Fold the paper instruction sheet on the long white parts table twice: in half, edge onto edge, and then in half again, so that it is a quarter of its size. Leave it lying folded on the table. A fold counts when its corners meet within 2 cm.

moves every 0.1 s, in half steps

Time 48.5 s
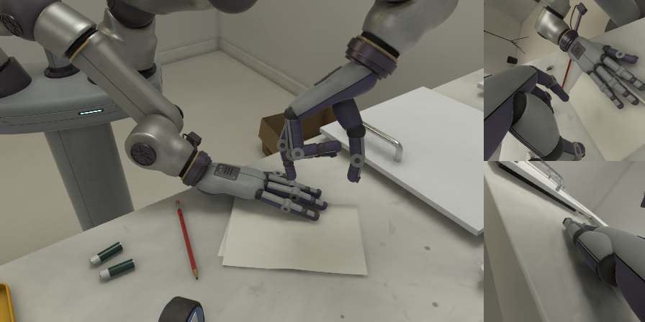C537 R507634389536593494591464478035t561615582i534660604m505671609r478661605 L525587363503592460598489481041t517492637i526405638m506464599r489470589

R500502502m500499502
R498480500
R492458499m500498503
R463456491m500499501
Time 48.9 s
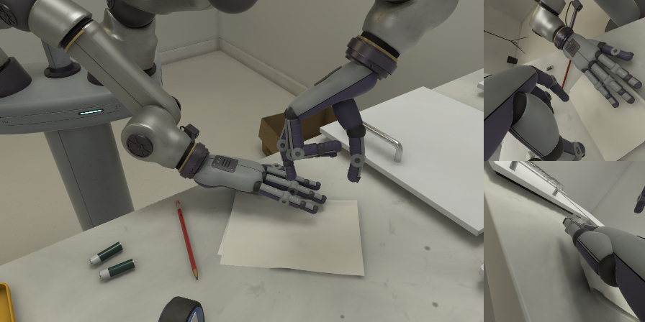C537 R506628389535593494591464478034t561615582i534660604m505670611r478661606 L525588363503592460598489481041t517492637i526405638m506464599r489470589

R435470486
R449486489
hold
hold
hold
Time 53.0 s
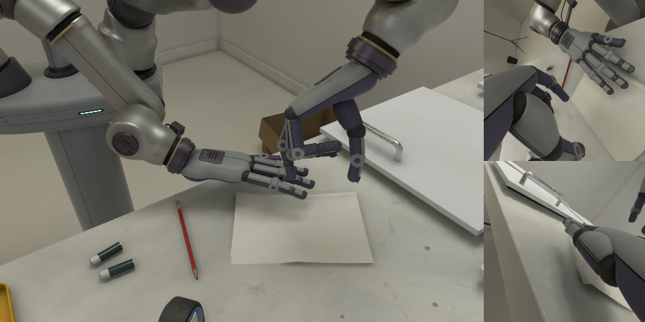C537 R502626392540591495590460483034t561615582i534660604m506670611r478660606 L525588363503592460598489481041t517492637i526405638m506464599r489470589

R500500500
R494498501500500502500
R455492500501500506500
R415482496502502511500 L500502500
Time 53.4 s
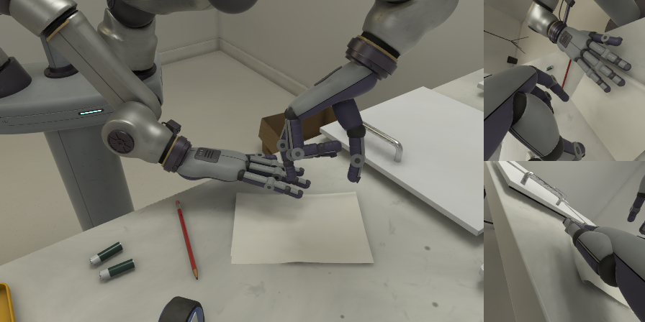C537 R498625392538592495591462483034t561615582i534660604m505670611r478661606 L525588363503592460598489481041t517492637i526405638m505464599r489470589

R389478494502504511500 L496510501502500500500
R377478495502504513500 L493518505506498501500
R371480496502504513500 L486532508511498504500
R374482497502504511500 L484546511515496505500
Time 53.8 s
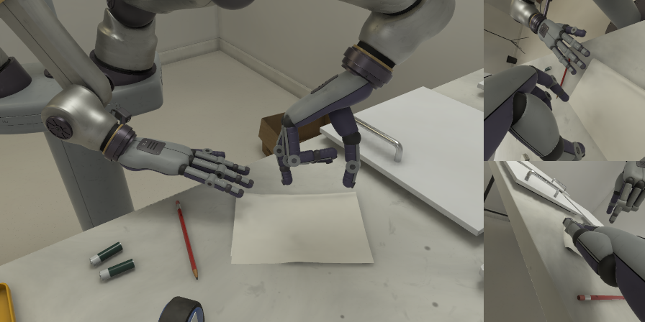C537 R472621391531595495593469480034t561615582i534660604m505670611r478661606 L523592364502593464598491482041t517492637i526405638m505464599r489470589

R387482497502504511500 L481558513517496505500
R403486498501504508500 L479558514517496505500
R429490499501504506500 L481560513515496505500
R451494499501504506500 L484556511514496503500
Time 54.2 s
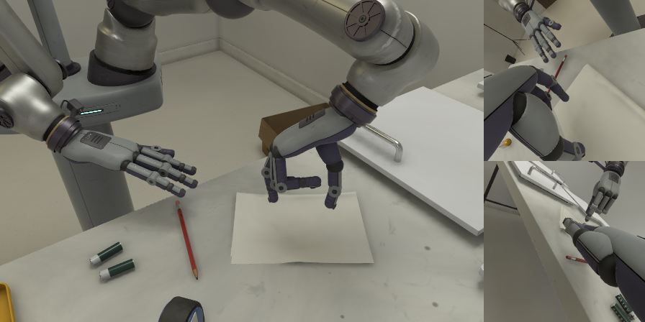C537 R451618390526596494594473477034t561615582i534660604m506670611r478661606 L518605367499597477599497484041t517492637i526405638m506464599r489470589

R478498500499502504500 L491550506510498502500
L496538501506498503500
L500534500
L500532500502498500500
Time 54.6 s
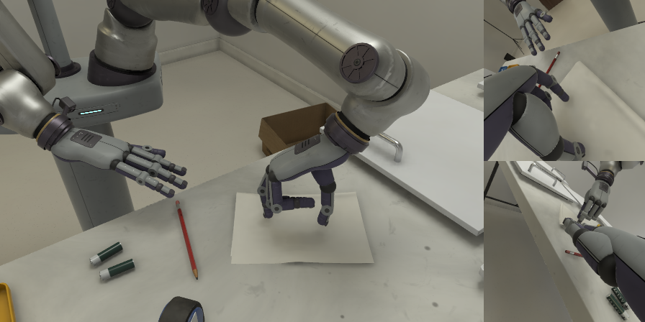C537 R448617390524597494594475476034t561615582i534660604m505670611r478661606 L517613368498598482599500486041t517492637i526405638m506464599r489470589

L500526500
L500516500
L500516500i500501501
hold
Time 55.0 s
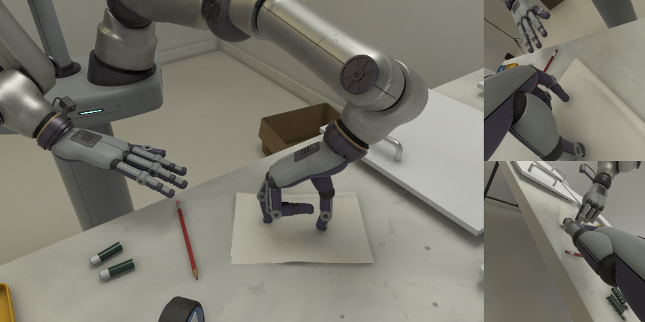C537 R448617390524597494594475476034t561615582i534660604m506670611r478661606 L517616368497598482599500487041t517492637i526406637m506464599r489470589

L502514498500500498500
Lt499500500
hold
L502514498503498496500
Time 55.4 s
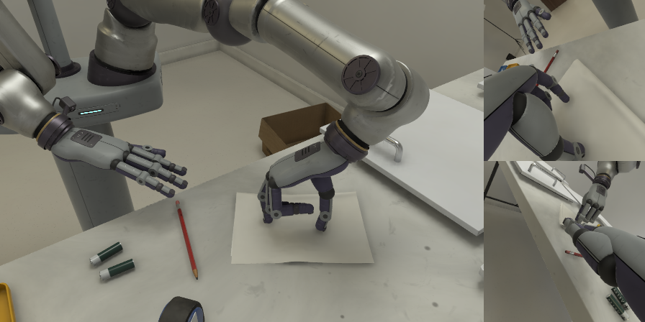C537 R448617390524597494594475476034t561615582i534660604m505670611r478661606 L517616369496598483599502487040t516492637i526407638m505464599r489470589

L504514499515476495500
L509516498528454493500i500498500
L509514498527444495500
L509514496521442496500t501500500
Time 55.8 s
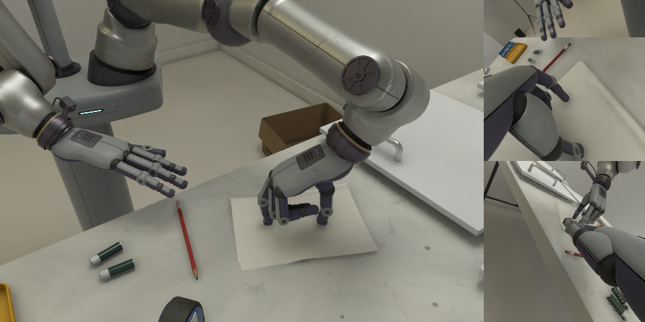C537 R448617390524597494594475476034t561615582i534660604m506670611r478661606 L518617370500600499599501515041t515492637i526406638m506464599r489470589

L512514500513442498500i500500501
L512514502507442497500t502501500
L511512506503440496500
L511514508501440496500
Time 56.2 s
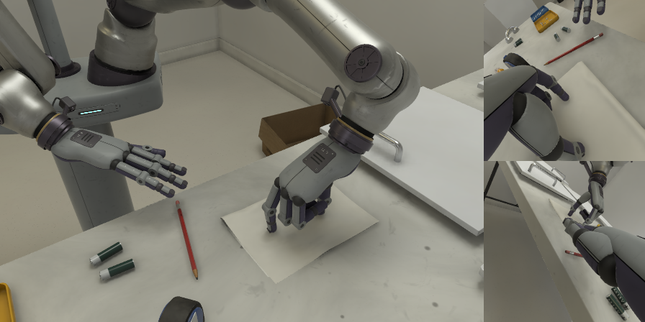C537 R448617390524597494594475476034t561615582i534660604m505670611r478661606 L519617371497600506584499555042t517492637i527403639m506464599r489470589

L511514508499442496500i500504500
L510512510501442494500t499500500
L510512512501440496500i499505500
L510512512501440496500i500506500
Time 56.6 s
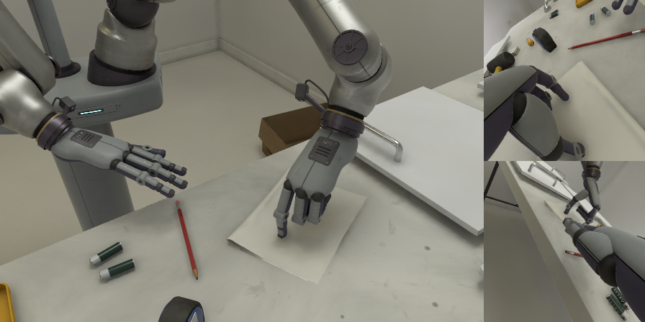C537 R448617390524597494594475476034t561615582i534660604m505670611r478661606 L521617372495600504552500585042t516492637i527403638m506464599r489470589

L510512512503442496500
L508512512503442496500i499506500
L508512514503440496500t501499500i499506500
L504508511502444498500
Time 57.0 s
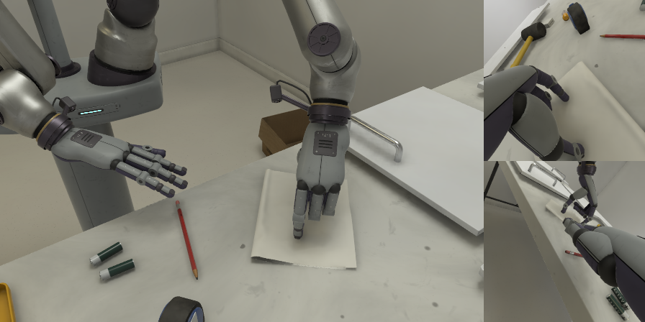C537 R448617390524597494594475476034t561615582i534660604m506670611r478661606 L522617374495600502511499599041t516492637i526406638m506464599r489470589

L502494509500466498500
R502500498 L499476506499488496500t501498500i499505500
R509500494502498498500 L499464504499500494500t501499500i500500501
R521502488 L496466509503502494500t500498500i500499500
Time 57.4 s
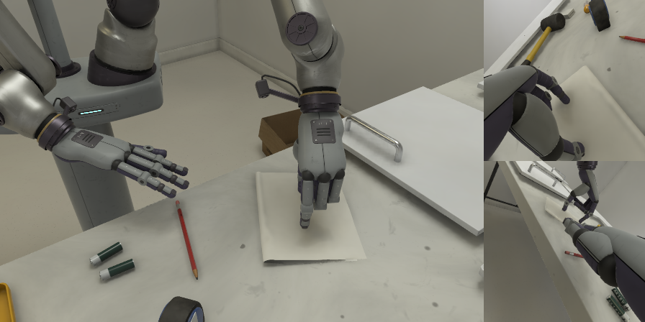C537 R449617390525597495594475477034t561615582i534660604m506670611r478661606 L523613376496600500497500600038t517491637i526411638m505464599r489470589

R539506479503496496500 L489476526516502493500i500498500
R555508469503494494500 L480484543526504491500t500498500i500501500
R564510461503492494500 L476488552524502492500t500497500i500503500m500500499r500500499
R577510457503492494500 L476490563516500493500t500493500i499508499m500502496r500501496
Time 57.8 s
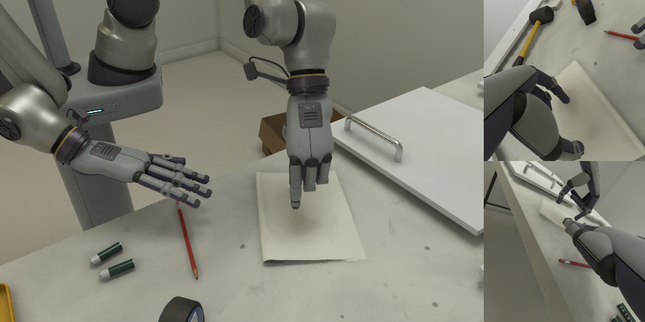C537 R460619383527596498594473480034t561615582i534660604m506670611r478661606 L519609385502599515498485599035t517489637i526411638m505464598r489470588

R580510454499492496500 L478492565497496495500t500499500i500501500m500500501r500499500
R580512452494492497500 L478494563478492498500t500496500i500504500m500501500r500500499
R578512453492494499500 L480498563471490501500t500499500i500498500m500499502r500499502
R573514459492496499500 L478500565473492501500t500499500i500499500r500500501
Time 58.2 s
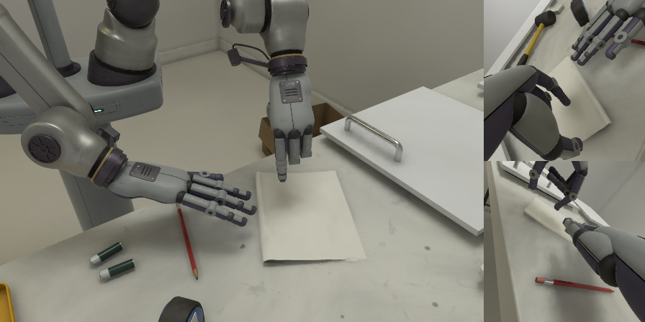C537 R477622373528596498595472486034t561615582i534660604m505670611r478661606 L515607399504600504493497600028t517485637i526415638m505464598r489469587

R559514468492498499500 L476500573475496505500i500499500
R543514476492500499500 L477502577474500509500t500499500i500501500
R527516487 L476504577474504518500t500496500i500504500m500500499r500500499
R511520494 L478504575475506526500t500499500i500501500m500499500r500500501
